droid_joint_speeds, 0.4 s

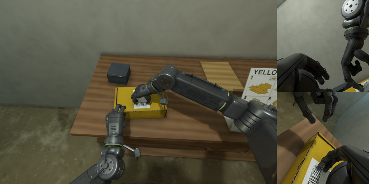R joints 57 32 -69 101 71 -62 -24, 483 -17 916, 10 -5 -99, 13 99 -3, 36, tips 13 14 105, 20 63 105, 5 63 105, -8 34 56, -18 33 50. L joints -10 25 -50 130 -78 -55 87, 405 60 961, 84 -13 -52, -54 -14 -83, 16, tips 12 -25 105, 20 -53 105, 5 -53 105, -8 -34 55, -18 -33 50. Torso joints 754. Base. Head 0 50. Camera 128 0 1420, 64 0 -77, 0 -100 0

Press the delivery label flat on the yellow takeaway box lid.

[-0.12, 0.05, 0.07, -0.09, 0.21, 0.18, -0.21, 0.55, 0.000, 0.000, 0.000, 0.000, 0.000, 0.000, 0.000, 0.000, 0.000, 0.000, 0.000, 0.000, 0.000, 0.000, 0.000, 0.00, 0.00, 0.00, 0.00, 0.01, 0.00, 0.00, 0.79, 0.000, 0.000, 0.000, 0.000, 0.000, 0.000, 0.000, 0.000, 0.000, 0.000, 0.000, 0.000, 0.000, 0.000, 0.000, 0.000, 0.000, 0.000, 0.000, 0.00, 0.00]
